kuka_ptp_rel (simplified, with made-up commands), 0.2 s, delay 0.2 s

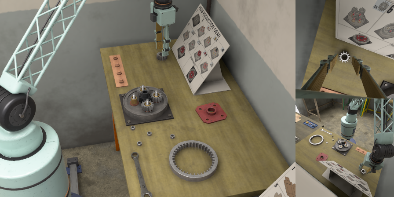R joints 52 45 87 0 49 26, 563 -688 865, -1 0 -100, -98 -21 1, 65. Torso joints 29. Camera -1043 -289 1938, 74 -15 -65, -21 -98 -1

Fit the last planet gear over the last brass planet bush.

PTP_REL {A1 -0.06, A2 0.60, A3 0.20, A4 0.00, A5 -0.79, A6 0.06}
